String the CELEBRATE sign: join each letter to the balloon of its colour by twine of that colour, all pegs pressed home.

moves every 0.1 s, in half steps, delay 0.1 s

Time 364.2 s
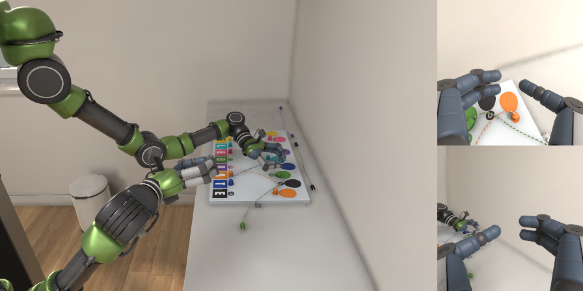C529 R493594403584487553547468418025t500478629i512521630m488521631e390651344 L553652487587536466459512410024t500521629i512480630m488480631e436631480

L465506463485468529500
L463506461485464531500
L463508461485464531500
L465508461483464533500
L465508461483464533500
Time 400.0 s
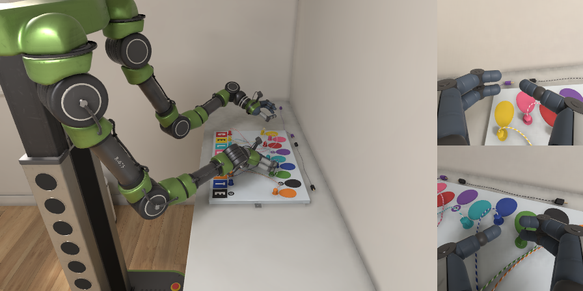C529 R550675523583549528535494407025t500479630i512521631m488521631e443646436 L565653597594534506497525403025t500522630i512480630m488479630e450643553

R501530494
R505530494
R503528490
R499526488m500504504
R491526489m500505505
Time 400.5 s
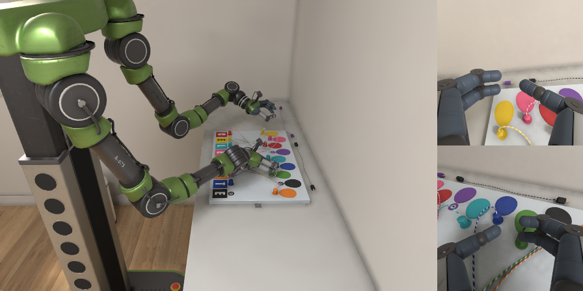C529 R551676523583549527535493407023t500479630i512521631m488517627e444645437 L564652597594534506497525403025t500522630i512480630m488479630e450643553

R487526493m500506506
R488524499m500507507
R492524501m500508508
R500518502m500508507
R500518498m500508507
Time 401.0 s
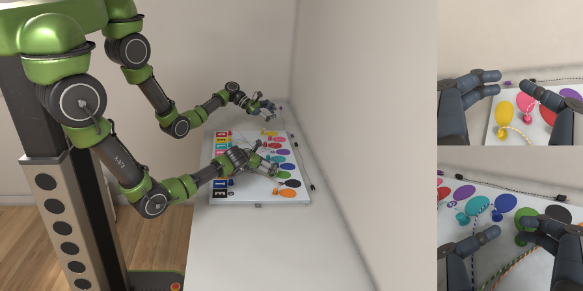C529 R550677523582550527535493407024t500479630i512521631m488519628e444645436 L565653597594534506497525403025t500522630i512480630m488479630e451643553

R502518496m500508507
Rm500509508
hold
Rm500510508
hold
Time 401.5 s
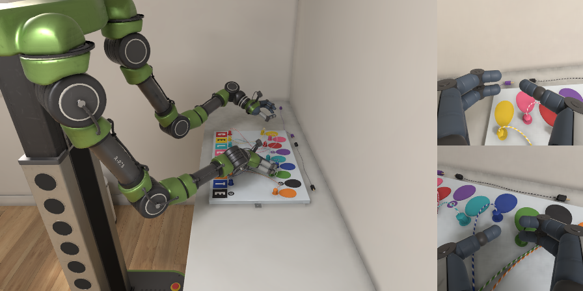C529 R550677523582550527535493407024t500479630i512521631m488519629e444645437 L564653597594534506497525403025t500522630i512480630m488479630e451643553

Rm500510508
R500516496 Lt500504500i500495500m500496500
R500508498m500511509 L503502492508506501500
R496496498 L507502489516512499500t500504500
R490490495 L510504481526522498500m500498500
R483484490m500511507 L512504475532528499500
R471472485 L511506469538534499500
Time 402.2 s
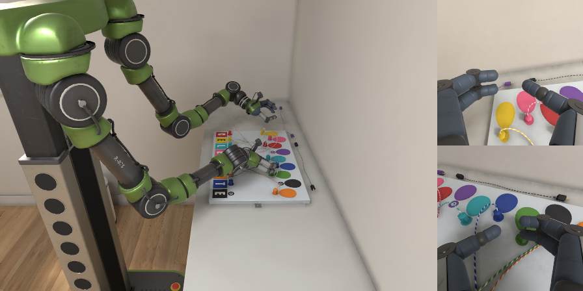C529 R549676523582551527535493407026t500479630i512521631m488522634e443646436 L566653596594533503491533406034t500526630i512475631m488475630e452642553

R462454481500500496500m500508502 L511504467540536498500
R464432471501500488500m500499497 L509502467540536498500
R476414458500500480500m500493494 L511502469538536497500
R491400439499500470500m500492494 L511504469538536499500
R501394424497502466500 L513506469540536500500
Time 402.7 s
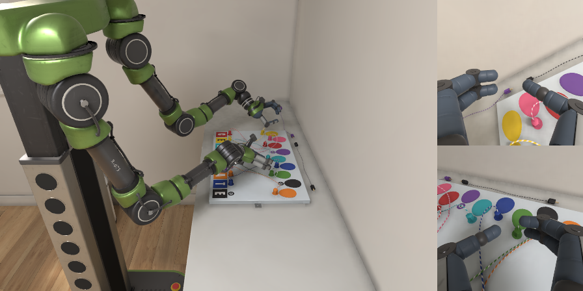C529 R544668519584547527535492407028t500479630i512521631m488526634e437648432 L568654590594533490473554421034t500526630i512475631m488475631e455640554

R508394410497504464500m500497498 L515506467540538500500
R513396403495506463500 L513506467540536500500
R515402395495508463500 L513504467538538499500
R517406393493508465500 L515504467538536499500
R520408389493510465500 L515504469538538501500
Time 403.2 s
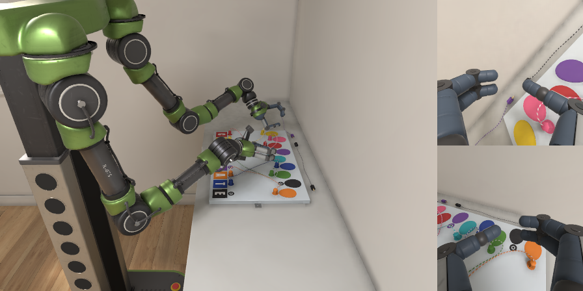C529 R547645500594525524529481406025t500479630i512521631m488521630e429650423 L571656583589537475455574450034t500526630i512475631m488475631e461637555

R522410389493510465500 L515506467538538501500
R524414388493510465500 L515504469538538503500
R524414386493512465500 L515506467538538503500
R524414386493512465500 L515504467538538503500
R522416385493514467500 L515506467538538503500
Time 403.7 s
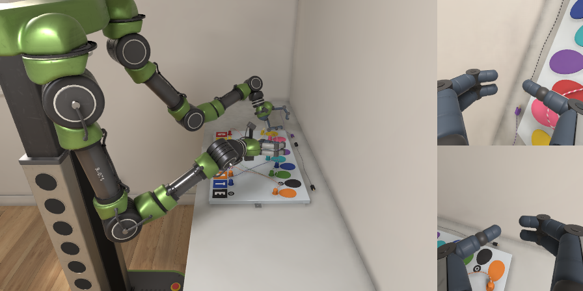C529 R551629481598506518519472406025t500479630i512521631m488521630e426651419 L574657578582545465446582479034t500526630i512475631m488475631e466635555

R521420393493512469500 L515504467538538503500
R518426405494512473500 L515504467538538505500
R515440421494510477500 L515504467538538507500
R511452439496508482500 L515504467536538507500
R505470460497506488500 L515504467536538507500
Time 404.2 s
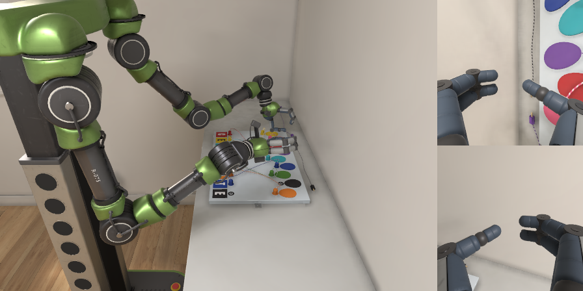C529 R556613460599486510505465407025t500479630i512521631m488521630e426651417 L577659571569559458443580518034t500526630i512475631m488475631e474630552

L515504467536540507500
L513504467537540509500
L513504467537538509500
L513504467537538509500
L513504465535538511500
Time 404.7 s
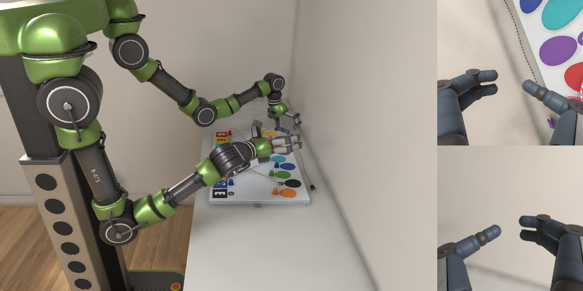C529 R557610456598482508501464407025t500479630i512521631m488521630e426651417 L580661565554573457448568551034t500526630i512475631m488475631e481626548

L513504467535538511500
L513504465537538511500
L513506465537538511500
L513504465537538511500
L513506465537538513500
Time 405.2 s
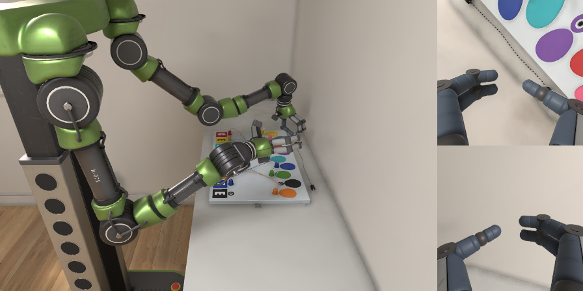C529 R557610456598482508501464407025t500479630i512521631m488521630e426651417 L583663559537586465460549578034t500526630i512475631m488475631e487622542

L511506465537536513500
L511508467537536513500
L511508467535536513500
L513508467535538511500
L513508467535538511500
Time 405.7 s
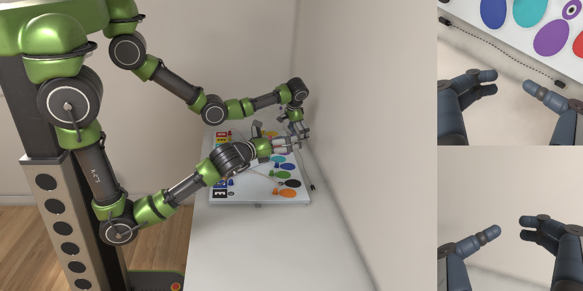C529 R557610456598482508501464407025t500479630i512521631m488521630e426651417 L585665553522595479479525594034t500526630i512475631m488475631e492619535

L511510469533536511500
L508508473531530511500
L506506476525526508500
L504504482520520506500
L501502490
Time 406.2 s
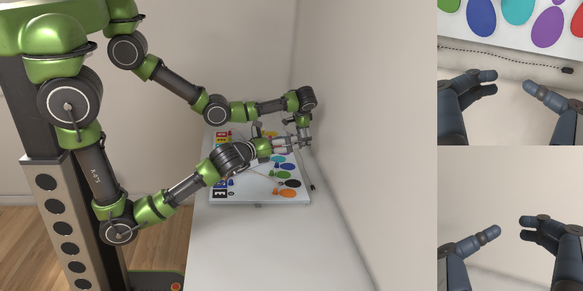C529 R557610456598482508501464407025t500479630i512521631m488521630e426651417 L587667548512599495498506600034t500526630i512475631m488475631e494617529

L501500494506506503500
hold
hold
hold
hold
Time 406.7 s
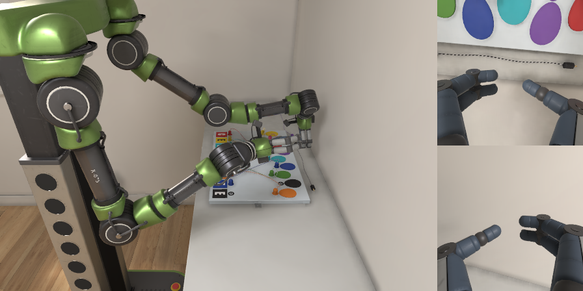C529 R557610456598482508501464407025t500479630i512521631m488521630e426651417 L588667547510599499503500600034t500526630i512475631m488475631e495616527

B500497500
B500487500
B499472500
B499458501
B499447501
B499439501
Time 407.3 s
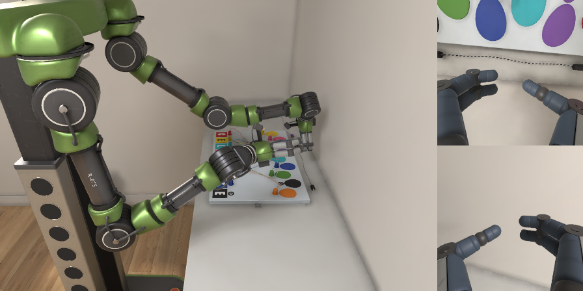C529 R556610445598482508501463407025t500479630i512521631m488521630e425651402 L587667536510599499503501600034t500526630i512475631m488475631e494616512

B499436501
B499438501
B499444501
B499453500
B499465500
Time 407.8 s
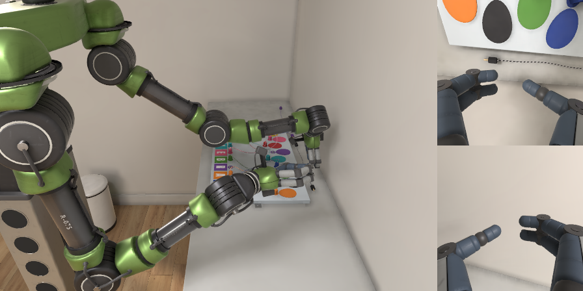C529 R554610412598482509502464407025t500479630i512521631m488521630e424651372 L585667504510599500503500600034t500526630i512475631m488475631e492616482

B499479500
hold
hold
hold
hold
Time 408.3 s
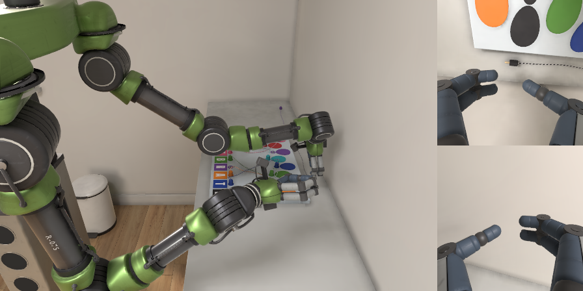C529 R554610406598482509502464407025t500479630i512521631m488521630e423651367 L585667497510599499503500600034t500526630i512475631m488475631e492616477

hold
hold
hold
L496498500
hold
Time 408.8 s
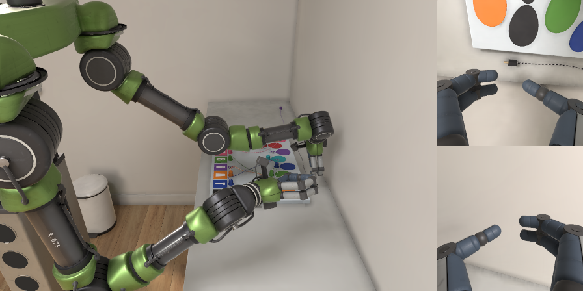C529 R554610405598482509502464407025t500479630i512521631m488521630e423651366 L585667496510599499503500600034t500526630i512475631m488475631e492616477

hold
hold
hold
hold
L502528502
